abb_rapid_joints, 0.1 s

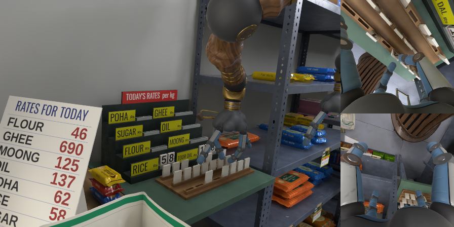R joints 25 45 -104 113 43 -97 1, 399 79 181, 0 0 -100, 0 100 0, 195, tips 0 -110 179, 109 0 179, 0 109 179, -109 0 179. L joints 87 61 -121 104 52 -72 -117, 482 444 93, 0 0 -100, 86 51 0, 16, tips 0 18 179, 146 0 157, 0 -18 179, -146 0 157. Torso joints 592. Base. Camera -397 847 436, 96 -20 -20, -19 -98 7
T_ROB_R: MoveAbsJ [25.5,44.6,-104.4,113.4,43.2,-97.0,1.0], vmax, fine, tool0;
T_ROB_R: g_MoveTo 195.4;
T_ROB_R: Set_thumb [0.0,-109.6,178.9];
T_ROB_R: Set_index [109.4,0.0,179.0];
T_ROB_R: Set_middle [0.0,109.4,179.0];
T_ROB_R: Set_ring [-109.4,0.0,179.0];
T_ROB_L: MoveAbsJ [86.9,60.6,-121.0,104.4,51.6,-71.6,-116.9], vmax, fine, tool0;
T_ROB_L: g_MoveTo 15.9;
T_ROB_L: Set_thumb [0.0,17.6,178.7];
T_ROB_L: Set_index [146.4,0.0,157.2];
T_ROB_L: Set_middle [-0.1,-17.9,179.1];
T_ROB_L: Set_ring [-146.0,0.0,157.3];
Set_torso [592.2];
Set_base [0.0,0.0,0.0];

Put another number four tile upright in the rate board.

T_ROB_R: MoveAbsJ [25.5,44.6,-104.4,113.3,43.3,-97.0,0.9], vmax, fine, tool0;
T_ROB_L: MoveAbsJ [87.6,60.6,-122.0,104.2,51.5,-70.8,-118.0], vmax, fine, tool0;
T_ROB_L: g_MoveTo 16.2;
T_ROB_L: Set_thumb [0.0,18.2,178.5];
T_ROB_L: Set_index [147.2,0.0,157.0];
T_ROB_L: Set_middle [-0.1,-17.7,178.4];
T_ROB_L: Set_ring [-146.0,0.0,157.1];
Set_base [0.0,-0.1,0.0];
